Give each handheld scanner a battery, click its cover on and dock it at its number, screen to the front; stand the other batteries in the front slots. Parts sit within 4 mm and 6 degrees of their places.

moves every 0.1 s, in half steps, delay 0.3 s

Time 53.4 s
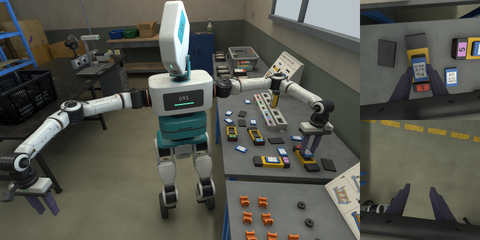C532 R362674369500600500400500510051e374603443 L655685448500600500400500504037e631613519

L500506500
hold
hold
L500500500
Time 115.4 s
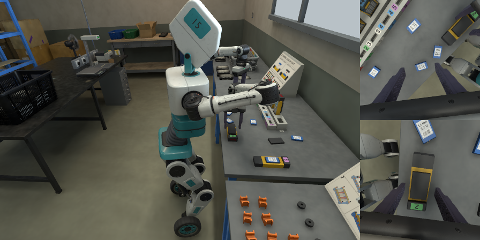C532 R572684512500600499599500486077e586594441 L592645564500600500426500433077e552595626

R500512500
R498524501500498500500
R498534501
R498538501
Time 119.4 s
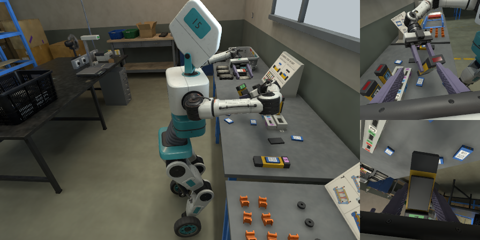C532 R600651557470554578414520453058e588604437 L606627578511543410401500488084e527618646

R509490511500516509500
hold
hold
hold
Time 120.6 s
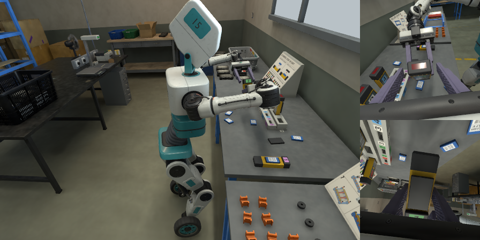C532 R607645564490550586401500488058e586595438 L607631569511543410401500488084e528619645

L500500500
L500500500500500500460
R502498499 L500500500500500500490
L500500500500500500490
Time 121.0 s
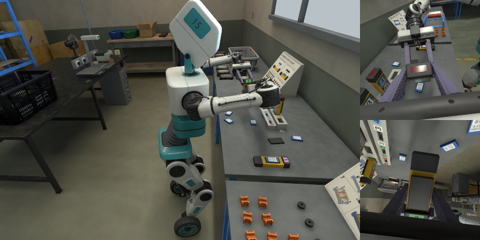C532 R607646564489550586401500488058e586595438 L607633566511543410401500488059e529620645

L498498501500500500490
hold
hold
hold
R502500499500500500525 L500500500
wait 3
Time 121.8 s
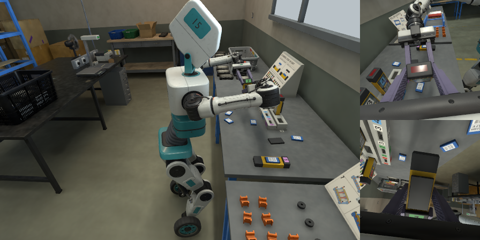C532 R607645565489550586401500488058e586595438 L607633566511543410401500488059e529620645

hold
hold
hold
L500498500498500501500
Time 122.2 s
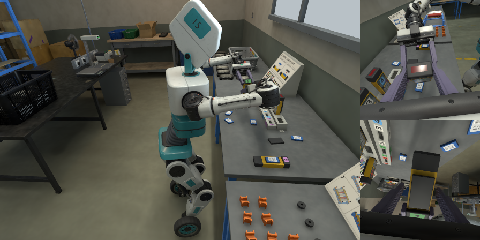C532 R608645564489550586401500488083e586596438 L607633566510543410401500488059e529620645

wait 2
R501490482 L505506515500496500500
R504480461 L516512530503490503500
R510478436498494495500 L547512540509472509500
R515486418491484491500 L581512542513454514500
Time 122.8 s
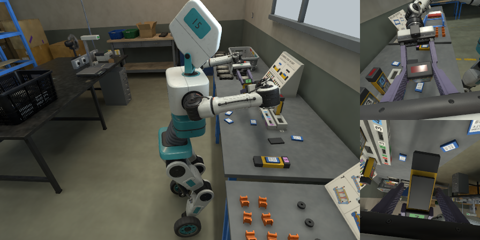C532 R607645564489550586401500488083e586596438 L607633566510543410401499488059e529620645

R522512404483470481500 L605510547517438519500
R527540400476456471485e497506488 L615508549521430521500e526462490
R529560401469446466500e507508515 L618506552521428521500e538454483
R533568404466442463500e510500533 L616506552521428521500
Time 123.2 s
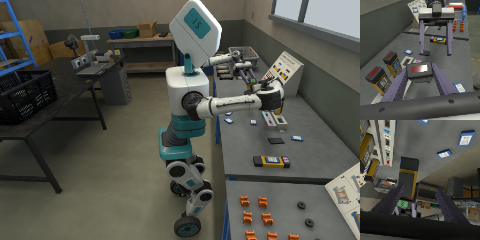C532 R609642552487553584402503483083e583594429 L617636574525550417405495469059e529619645

R535570407465440461500 L615508555523426520500
R535570407465440461500 L611508555523426520500
R536568406465440461500 L598512550519434518500
R540568405466440459500 L583518543517446514500
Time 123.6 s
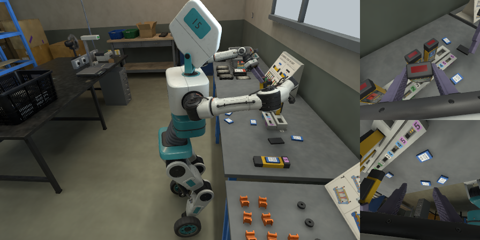C532 R617654528474576560421519441068e584595431 L646639586553570452441490420059e538610640

R542568404466440459500 L554526531512464508500
R543568406465442461500 L526528514506480504500
R539564416469450466500 L508520507
R535560431476460471500
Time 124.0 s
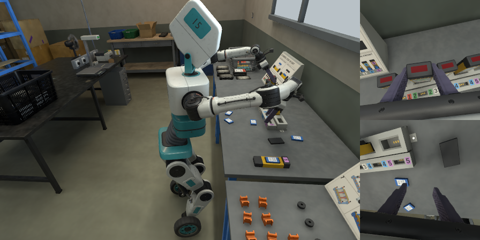C532 R625669507480594527462518409068e585594436 L666642595557582488482498402059e555601625

R522550452485474481500
R511538475491486491500
R505522491 L500498500
hold
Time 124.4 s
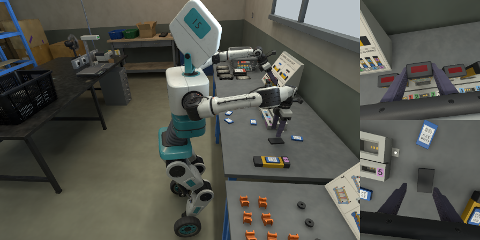C532 R632683490497600503498503400068e585595435 L668646597556582492487499401059e558602622

hold
hold
hold
hold
L499496498
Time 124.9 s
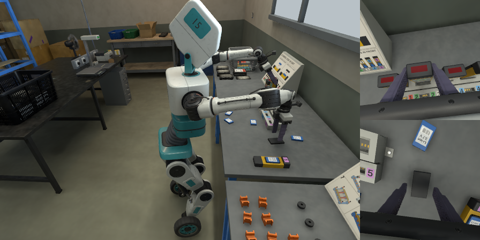C532 R633687488500600500502500400068e586596435 L668646597556582492487499401059e558602622

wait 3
L496514502502500499500
L492532502
L495544502
L498546501499500498500
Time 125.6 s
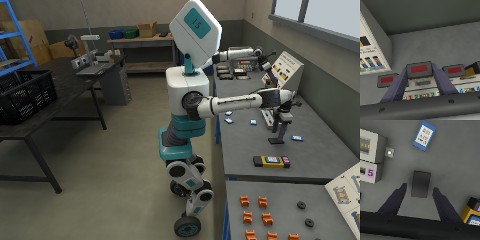C532 R633687489500600500502500400068e586596435 L668646596557582492487500401059e558602622

L500546500
L502540499
L502518499
hold
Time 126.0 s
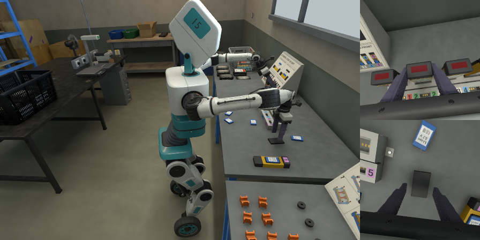C532 R633687489500600500502500400068e586596435 L666655597557582493488501401059e557605624

hold
hold
L500502500500500500500
hold
hold
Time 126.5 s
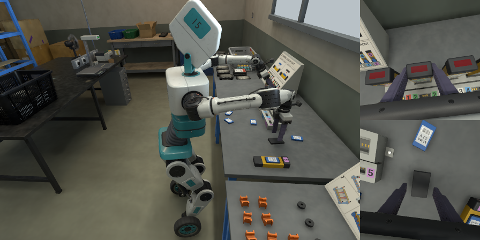C532 R633687488500600500502500400068e586596435 L667659597557582493488501401059e557607624

hold
R502518499 L502504499500500500522
R504534498
R504540498
R502536499499498498460
R501524502499498498460 L500502500
R500510500500500500460
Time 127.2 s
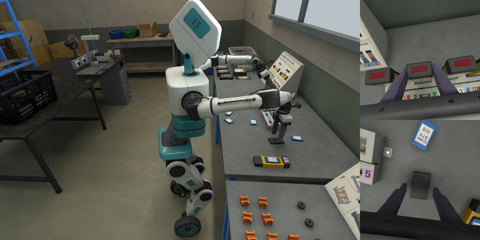C532 R634690488500600500502500400068e586598435 L667659597557582493488501401059e557607624

hold
R500500500500500500460
R500500500500500500490
R500500500500500500490
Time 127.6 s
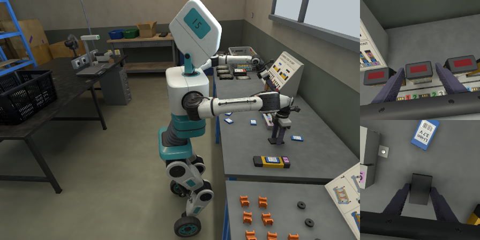C532 R634696488500600500503500400056e587601436 L667659597557582493488501401081e557607624

R500500500500500500490
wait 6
L500502500
hold
hold
hold
R500482500 L494486501
R499464498 L487472501
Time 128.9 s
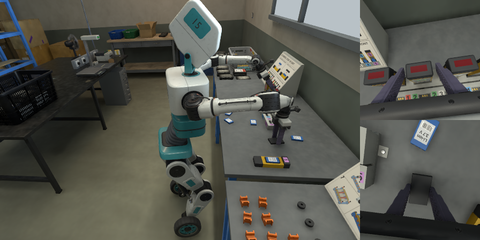C532 R634696488500600500502500400048e587601436 L667659597557582493488501401081e557607624

R490448483500502500500 L479452503
R478444462500504500500 L475438503
R466452434501506502500 L475430503
R455468415501508502500 L478434501
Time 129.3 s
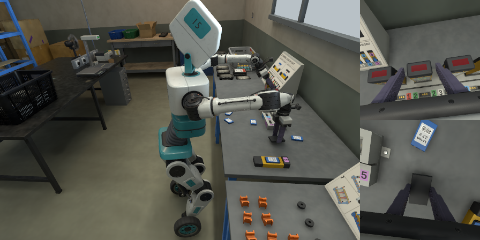C532 R634691488500600500502500400048e586599435 L665655597557582493488501401081e556606625

R451480406501510502500 L487448501
R450486404499510503500 L496466500
R449492402499510503500 L500484500
R449494402499510503500e434518414 L500496500
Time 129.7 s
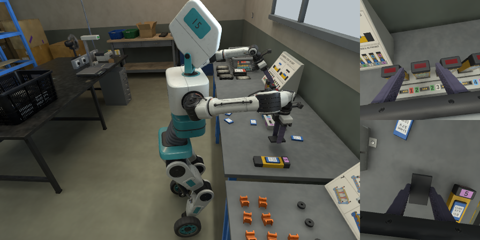C532 R627682475501600500498500400048e579592421 L660643598557582493488501401081e552601628

R453502412498510501500
R460512426498508501500e444532440
R474522453e466534463
R489526476499502503500
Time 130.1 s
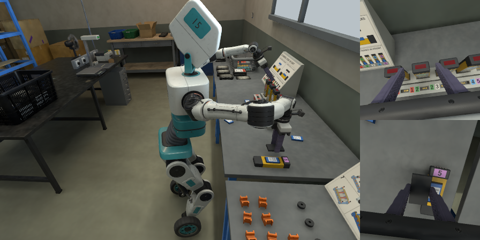C532 R615679452501600501490501401048e565593401 L660638598557582493488501401081e552599628

R498516492
R499506498
hold
R500500500
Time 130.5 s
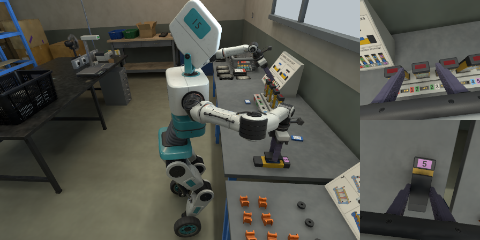C532 R610683443500600500487500401048e557599392 L660638598557582493488501401081e552599628

R500502500
R500510500
R500518500
R500522500
R500522500499502498500
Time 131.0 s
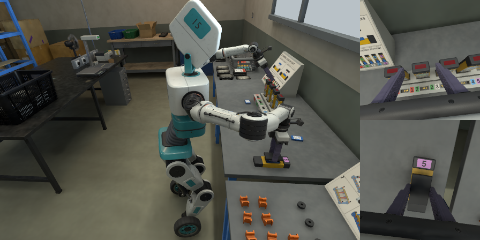C532 R610684443500600500486500401048e557600392 L660638598557582493488501401081e552599628

R500520500
R500518500
R500518500
R500524500
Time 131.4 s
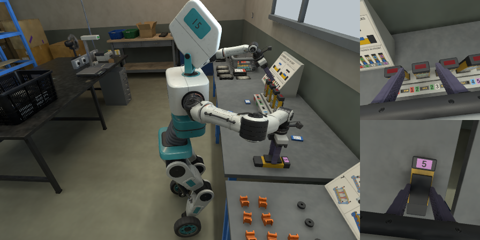C532 R610689443500600500486500401048e558601392 L660638598557582493488501401081e552599628

R500524500
R498524501
hold
hold
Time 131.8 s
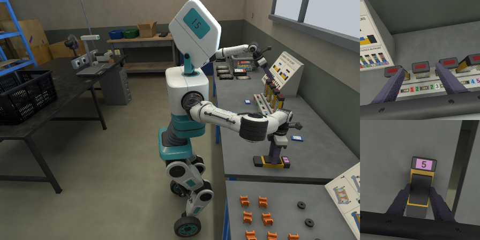C532 R610690443500600499486499401048e558601392 L659638598557582493488501401081e552599628

R498514501
R498504501503500501529
R498502501
hold
hold
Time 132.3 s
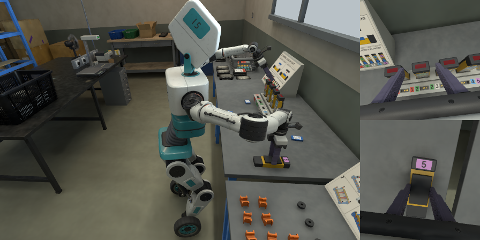C532 R610690443501600499486499401048e558601392 L659638598557582493488501401081e552599628

R500500500
hold
hold
hold
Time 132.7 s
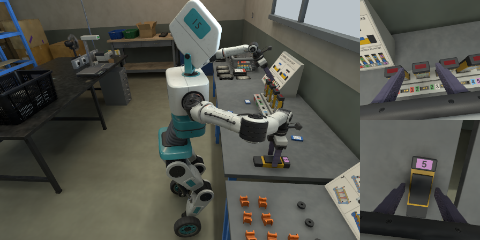C532 R610690443501600500486500401077e558602392 L660638598557582493488501401081e552599628

R500510500
R500520500
R500524500
R502522499500498500460
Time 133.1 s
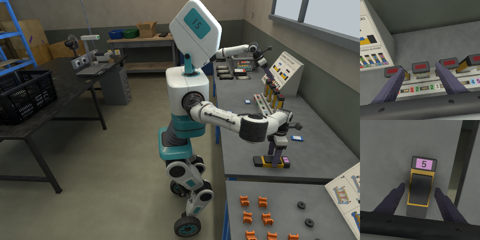C532 R610690443501600500486500401077e557602392 L660638598557582493488501401081e552599628

R502516499498500501460
R500508500500500500460
hold
R500500500500500500460
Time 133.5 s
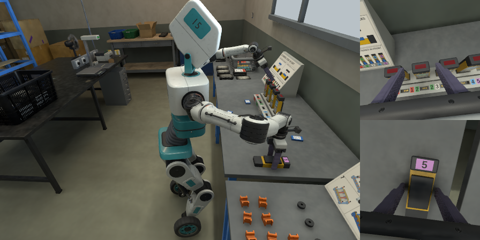C532 R610694443500600500486500401077e559603392 L660638598557582493488501401081e552599628

R500500500500500500490
R500500500500500500490
R500500500500500500490
hold
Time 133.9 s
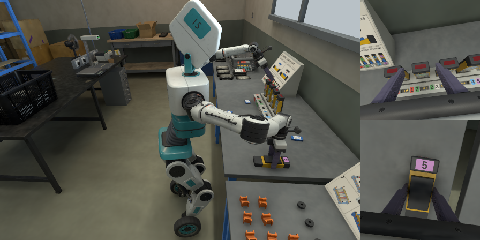C532 R610695443500600500486500401058e559603393 L660638598557582493488501401081e552599628

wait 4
R500480500 L493498484497506499504
R501456502502498499500 L486494465496514495500
R504428514508486494500 L475490441492522493500
R509412529514472487500e469482481 L466488421490530492500
R514418544522456477500e461488476 L458486403488538488500
R516432554529444471500 L455484391487544486500
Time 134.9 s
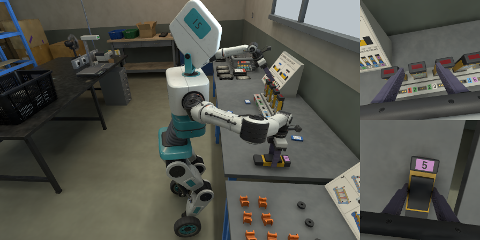C532 R610693443500600500486500401058e558602392 L659638595557581491485499401082e551599629

R516444559532438468500 L450482386485546487500
R516450559533436467500 L450482385485546487500e494514507
R511454557535436466500 L449482387484546485500
R510454555535436466500 L449482387484548485500
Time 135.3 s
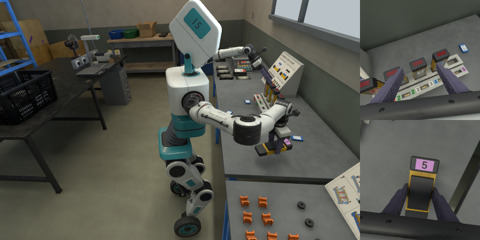C532 R612674452513597518519515403058e550601387 L649634574559574467457494410085e547603633

R510454555533436467500 L447482388484548485500
R508454556533436467500 L446482386485548487500
R505452555535436466500 L445482389485546487500
R504450553533438465500 L445482389485546487500
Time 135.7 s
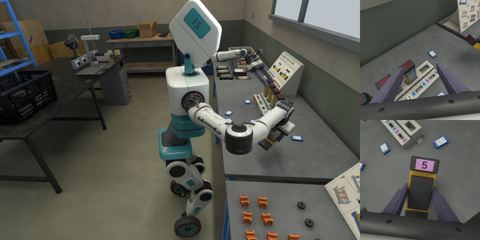C532 R615664464520584550566526430058e543606383 L638631549550563441428492431085e547607634

R502450552531440466500 L447484392485544487500
R501454550530444469500 L448488396485540487500
R500464539525456478500e546502529 L459494405489532490500
R501474526515472484500 L469500417492524493500
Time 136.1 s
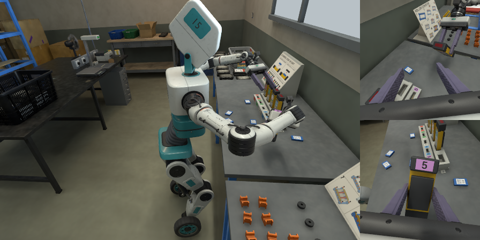C532 R617655475510567574593520469058e547608385 L627627528534553422410494457085e553613629

R499486512507486492500 L483506438494516496500
R499494503 L494508459
L500506480
hold
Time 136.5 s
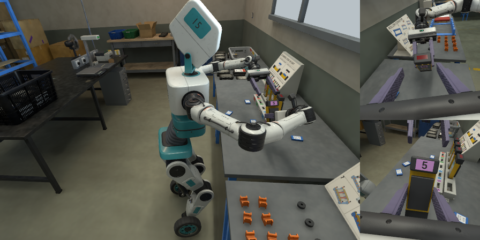C532 R617646485491550586600501510058e557609391 L616625504513543411401500485085e561619619

hold
hold
hold
L502508486
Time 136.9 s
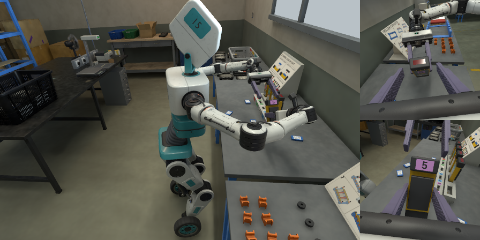C532 R617645485489549586599500512058e558609391 L615626499510542410401500488085e563620616

L505514472e510496484
L507522457
L507524453502500499500
L505522458
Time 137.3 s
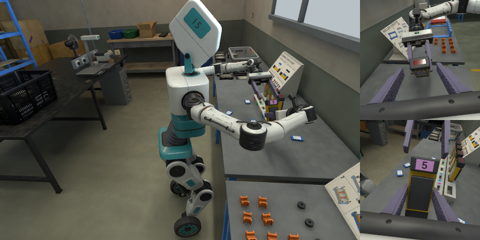C532 R617645485490550586599500512058e558609391 L615628497510542410401499488085e564621615

L506514471500500500460
L503508483500500500460
L501504493500500500460
hold
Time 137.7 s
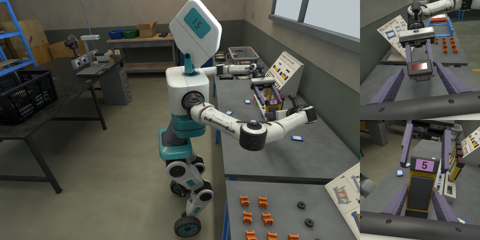C532 R617646485490549586599500512058e558609391 L617632488510543410401500489085e567621609

L498500501500500500460
L501500502500498500490
L503500501500498500490
L503500501500500500490
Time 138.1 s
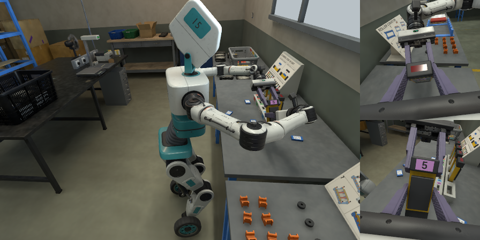C532 R617646485490549586599501511058e558609391 L617633486510542410401500489059e568621607

hold
hold
hold
R498500501501500497525
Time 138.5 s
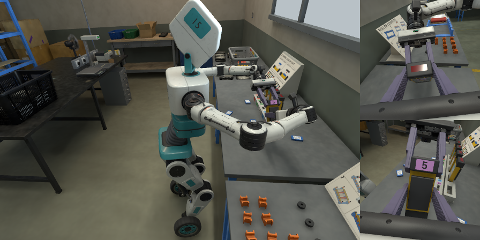C532 R617646485490550586599501511058e558609391 L617633486510542410401499489059e568621607

hold
R497498499500498500500
hold
hold
R500502500
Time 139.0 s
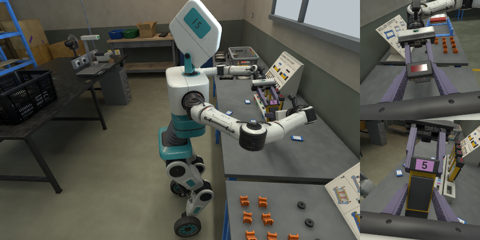C532 R617646485490549586599500511058e557609391 L617633486510543410401500489059e568621607

hold
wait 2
L502504514500496500500
R501498497 L510512533502488504500
R502492486 L534514550509470509500
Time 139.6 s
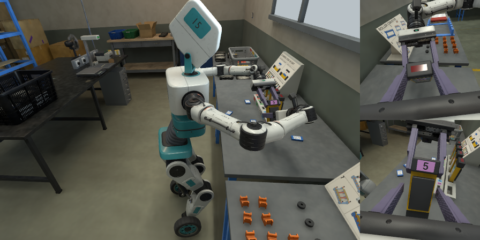C532 R617645485489549586599500512083e558609391 L617633486510543410401499489059e568621607

R503484472 L558512559515452513500
R504484470500504500500 L573508563519440518500
R505492482497508499473 L576508566519434522500
R502518528496510500500 L577506568519430522500
